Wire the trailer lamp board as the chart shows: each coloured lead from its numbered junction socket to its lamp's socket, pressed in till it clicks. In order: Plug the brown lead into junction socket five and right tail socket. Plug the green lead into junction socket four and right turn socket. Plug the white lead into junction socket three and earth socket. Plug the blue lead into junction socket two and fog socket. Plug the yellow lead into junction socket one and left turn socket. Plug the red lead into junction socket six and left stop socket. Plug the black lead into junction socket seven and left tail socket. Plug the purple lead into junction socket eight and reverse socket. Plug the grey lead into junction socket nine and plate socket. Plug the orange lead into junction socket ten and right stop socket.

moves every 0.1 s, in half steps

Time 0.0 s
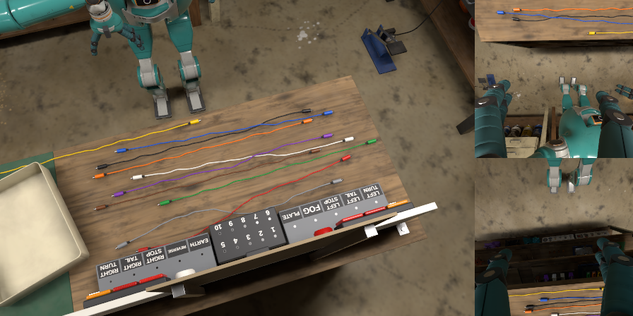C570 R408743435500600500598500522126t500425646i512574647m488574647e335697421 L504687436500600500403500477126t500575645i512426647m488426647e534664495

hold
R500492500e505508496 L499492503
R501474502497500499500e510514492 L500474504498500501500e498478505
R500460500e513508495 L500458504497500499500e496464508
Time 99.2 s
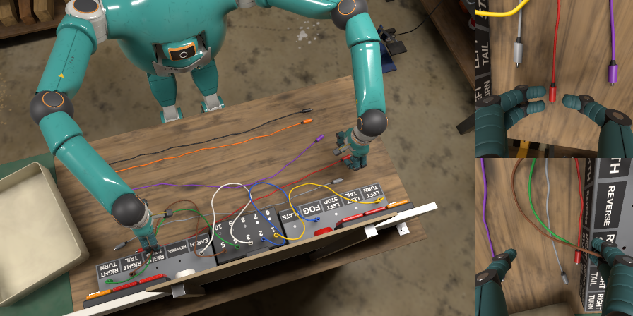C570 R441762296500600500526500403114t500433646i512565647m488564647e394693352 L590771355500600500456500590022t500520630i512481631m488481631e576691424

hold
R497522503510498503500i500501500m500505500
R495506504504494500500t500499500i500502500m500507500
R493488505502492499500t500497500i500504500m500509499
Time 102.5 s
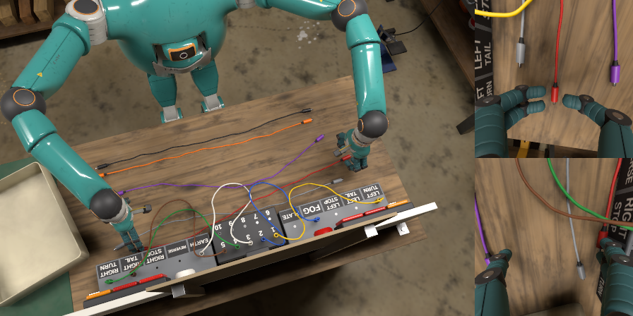C570 R426771300501600497529497405126t500425645i512578646m488574646e377692354 L590771354500600500456500590022t500520630i512481631m488481631e576691424

R495504515i500496501
R497502510
R498498505i500496501
R498490501i500496502
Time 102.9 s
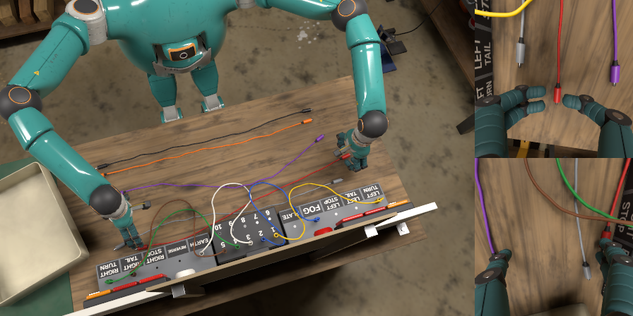C570 R425772302501600497530497405126t500425645i512576646m488574646e375691355 L590771354500600500456500590022t500520630i512481631m488481631e576691424

R500484496i500496502
R504484488i500499501
R507488485i500501500
R504494488
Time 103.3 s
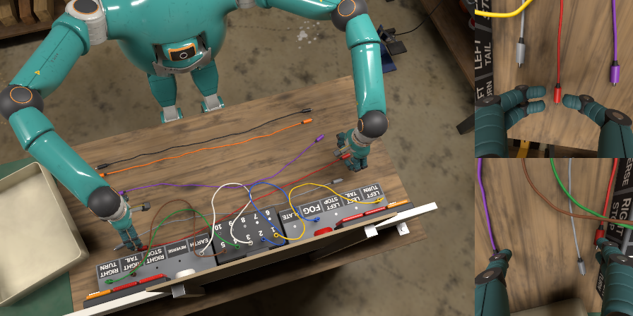C570 R426768300501600498530498405126t500425645i512573647m488574646e377691355 L590771354500600500456500590022t500520630i512481631m488481631e576691424

hold
hold
hold
hold
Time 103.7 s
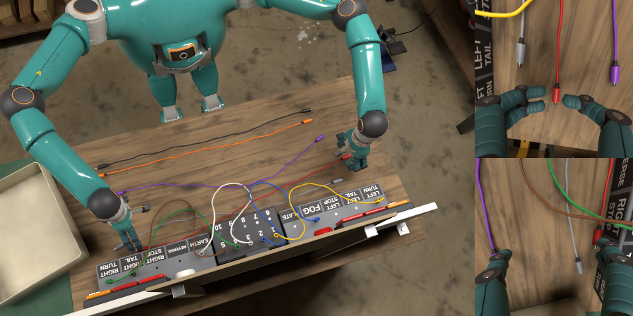C570 R426768299501600498530498404126t500425645i512574647m488574646e377691355 L590771354500600500456500590022t500520630i512481631m488481631e576691424

hold
hold
hold
hold
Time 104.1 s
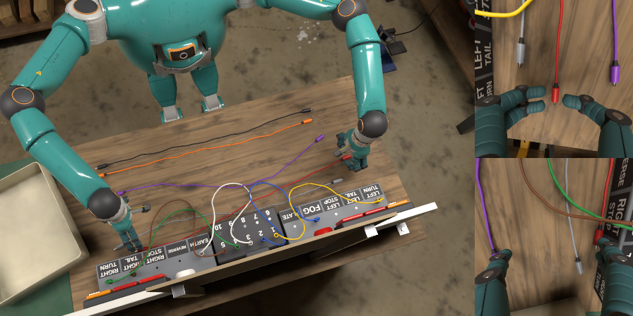C570 R426768299501600498530498405126t500425645i512574647m488574646e377691355 L590771354500600500456500590022t500520630i512481631m488481631e576691424

hold
hold
hold
hold
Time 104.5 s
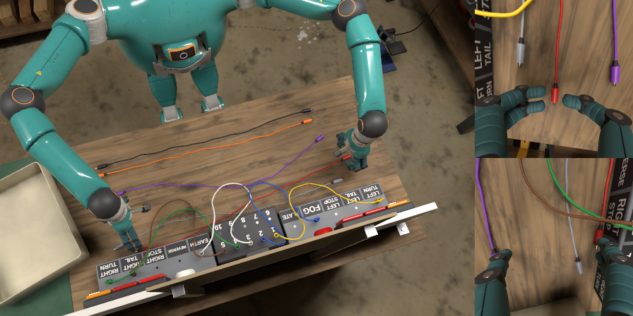C570 R426768299501600498530498404126t500425645i512574647m488574646e377691355 L590771354500600500456500590022t500520630i512481631m488481631e576691424

hold
hold
hold
hold
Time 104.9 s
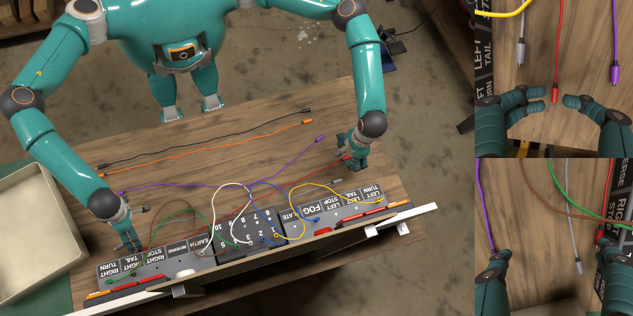C570 R426768299501600498530498404126t500425645i512574647m488574646e377691355 L590771354500600500456500590022t500520630i512481631m488481631e576691424

hold
hold
hold
R501502497
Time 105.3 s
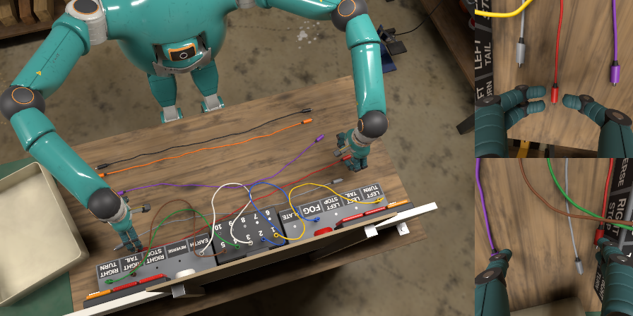C570 R426768299501600498530498404126t500425645i512574647m488574646e377691355 L590771354500600500456500590022t500520630i512481631m488481631e576691424

R502504493
R503506490
R503506490
R502508493
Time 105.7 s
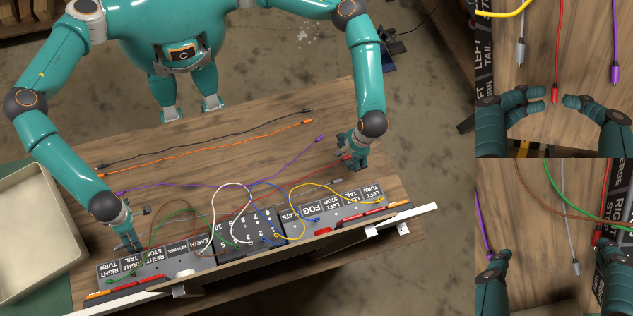C570 R427769297501600498530498405126t500425645i512574647m488574646e379692354 L590771354500600500456500590022t500520630i512481631m488481631e576691424

R500508496
R500508496i500501499m500501500
R501506497
R502498499m500503499
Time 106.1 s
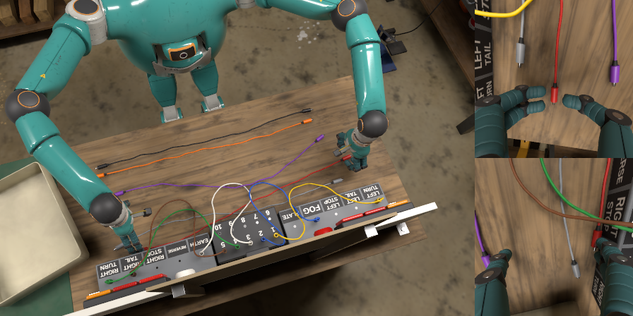C570 R427771297501600498530498405126t500425645i512572647m488572647e379693354 L590771354500600500456500590022t500520630i512481631m488481631e576691424

R500496500
Ri500503499
Rm500504499
hold
Ri500503498
Rm500504498
R500500500
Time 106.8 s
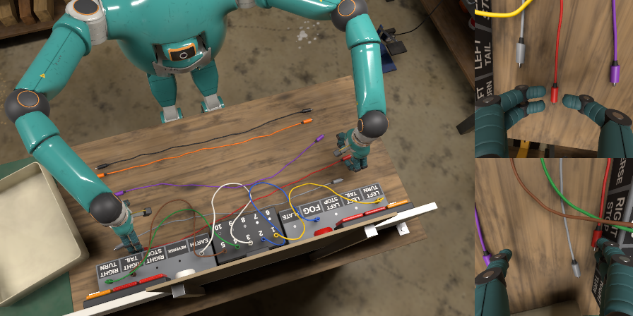C570 R427770297501600498530498405126t500425645i512573647m488573648e379693354 L590771354500600500456500590022t500520630i512481631m488481631e576691424

R501502502m500505498
R501502502i500503499m500505498
R501502502
R500504500
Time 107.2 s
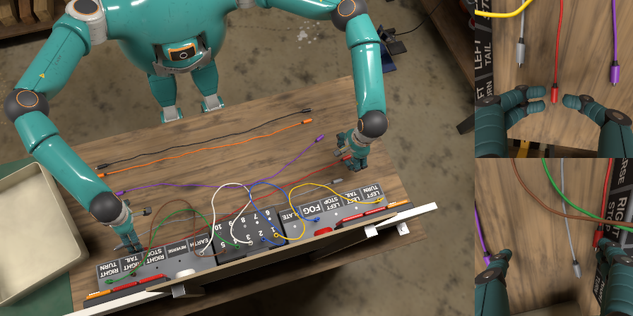C570 R426770297501600498529498404126t500425645i512575646m488574647e379693354 L590771354500600500456500590022t500520630i512481631m488481631e576691424

hold
R500504500i500501500
R500504500
R499504498
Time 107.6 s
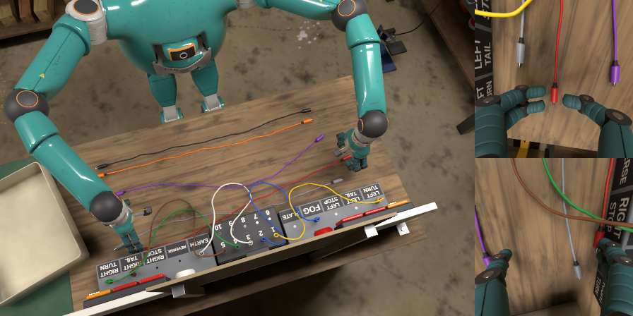C570 R427771298501600498529497404126t500425645i512575646m488575646e379693354 L590771354500600500456500590022t500520630i512481631m488481631e576691424

R499504498m500502498
R499506498i500500501
R500500500
Rm500502499
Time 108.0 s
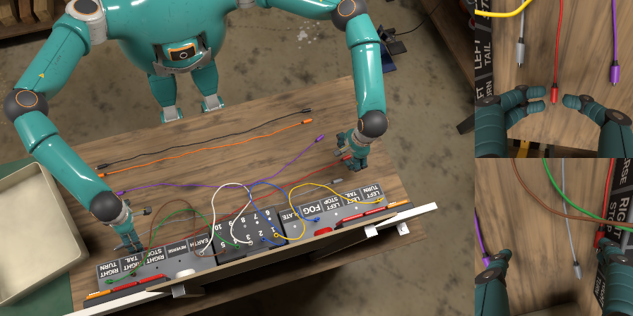C570 R426771298501600497530497405126t500425645i512576647m488575645e378693354 L590771354500600500456500590022t500520630i512481631m488481631e576691424

Ri500499500
Rm500501500
Ri500499500
Ri500499500m500501500
Rm500501500
R500504500i500498500
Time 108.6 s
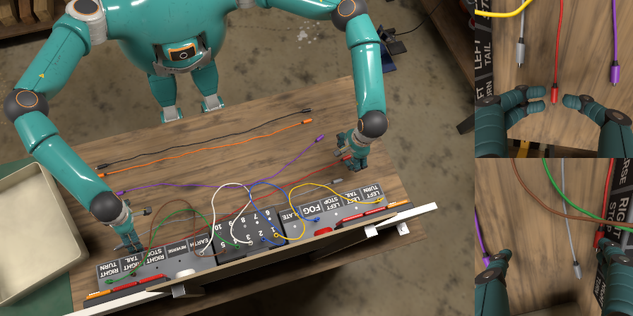C570 R427771298501600498530497404126t500425645i512575646m488575646e378693354 L590771354500600500456500590022t500520630i512481631m488481631e576691424

R498506501m500501500
R498506505i500498501
R496504508m500500501
R496504512i500496502m500499501
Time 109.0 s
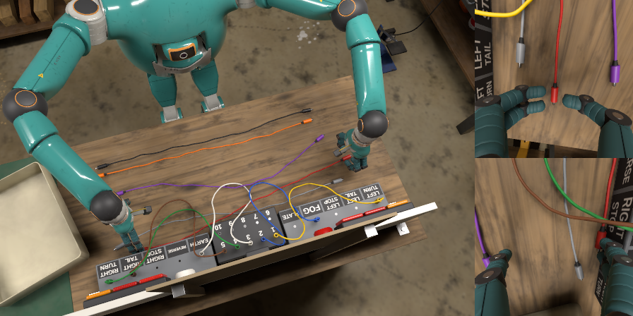C570 R426771298501600497530497405126t500425645i512577645m488576646e378693354 L590771354500600500456500590022t500520630i512481631m488481631e576691424

R497504514
R494506513i500495502
R495506510i500495502m500499500
Ri500495502
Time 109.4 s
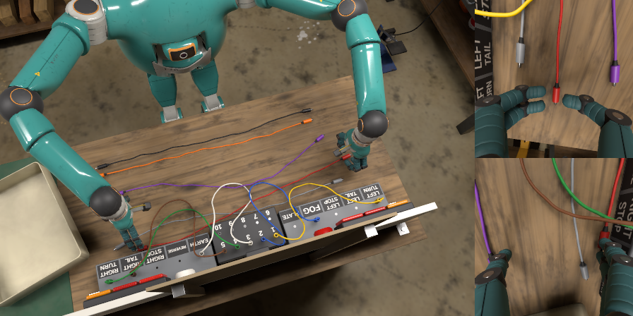C570 R426772301502600497530496405126t500425645i512576646m488575647e375692355 L590771354500600500456500590022t500520630i512481631m488481631e576691424

Ri500494503
hold
Ri500493503
hold
